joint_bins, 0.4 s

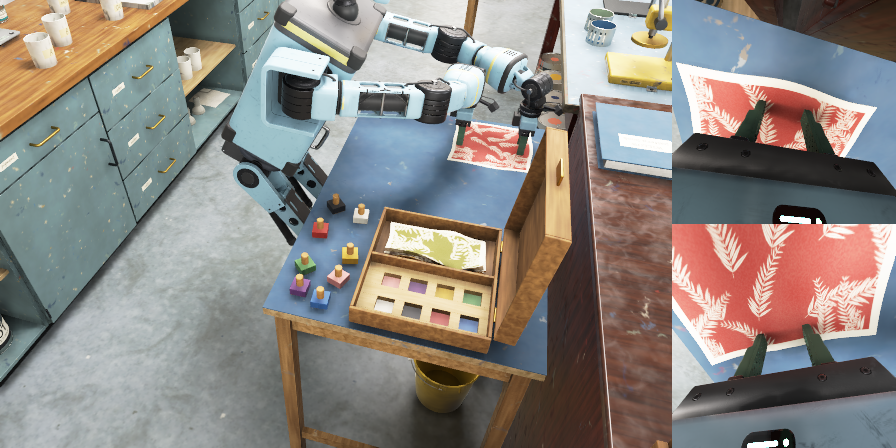R joints 112 -15 -102 61 -90 78 -102, 478 146 15, 0 0 -100, -3 -100 0, 50. L joints 107 8 -87 40 -98 82 -150, 668 136 14, 0 -1 -100, -4 -100 1, 50. Torso joints 395. Base. Camera 431 -1409 996, -17 72 -67, 97 23 0

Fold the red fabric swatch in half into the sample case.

127 127 127 126 127 127 127 117 127 127 128 125 128 127 127 117 128 128 128 128
